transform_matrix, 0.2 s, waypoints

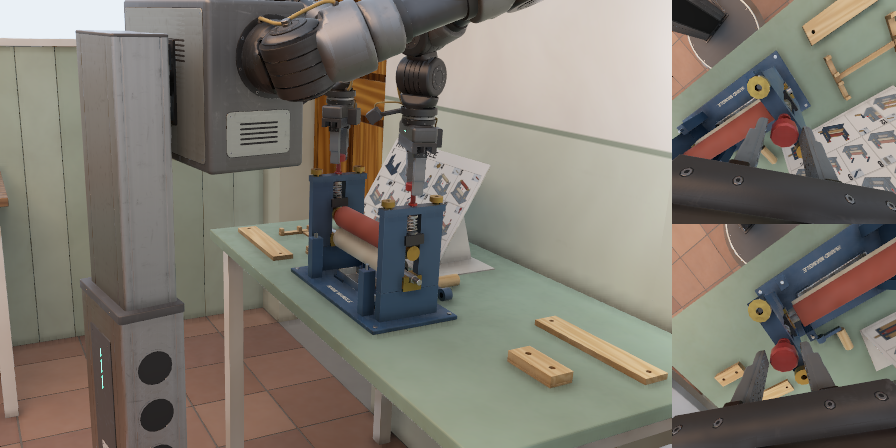R 386 -181 279, 0 1 -100, 45 89 1, 40. L 434 135 280, 0 -1 -100, 83 56 0, 40. Base. Camera -540 -1205 582, 57 78 -27, 81 -58 3
right matrix: -0.891 0.453 -0.001 0.386 0.453 0.891 0.007 -0.181 0.004 0.006 -1.000 0.279; gripper: 0.040
left matrix: -0.564 0.825 0.003 0.434 0.825 0.564 -0.005 0.135 -0.006 -0.001 -1.000 0.280; gripper: 0.040
base: 0.000 0.000 0.000

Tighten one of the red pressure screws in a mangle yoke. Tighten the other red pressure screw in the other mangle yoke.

right matrix: -0.985 0.173 0.003 0.386 0.173 0.985 0.000 -0.181 -0.003 0.001 -1.000 0.279; gripper: 0.018
left matrix: -0.781 0.624 0.004 0.435 0.624 0.781 -0.004 0.136 -0.006 -0.001 -1.000 0.280; gripper: 0.018
base: 0.000 0.000 0.001
